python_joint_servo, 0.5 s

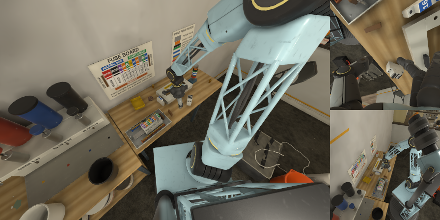R joints 22 15 33 134 -29 38 33, 501 17 102, 2 -16 -99, 100 1 2, 66, tips 0 -46 176, 30 124 157, 0 44 178, -30 124 157. Torso joints 468. Camera 10 193 756, 55 -8 -83, -15 -99 0
arm.servo_j([0.388, 0.255, 0.580, 2.341, -0.505, 0.660, 0.580])
arm.gripper.move(0.066)
arm.move_thumb(0.000, -0.046, 0.176)
arm.move_index(0.030, 0.124, 0.157)
arm.move_middle(0.000, 0.044, 0.178)
arm.move_ring(-0.030, 0.124, 0.157)
torso.move(0.468)

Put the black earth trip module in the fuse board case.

arm.servo_j([0.610, 0.330, 0.507, 2.209, -0.289, 0.642, 0.429])
arm.move_thumb(0.000, -0.045, 0.176)
arm.move_index(0.030, 0.124, 0.158)
arm.move_middle(0.000, 0.043, 0.178)
arm.move_ring(-0.030, 0.126, 0.157)
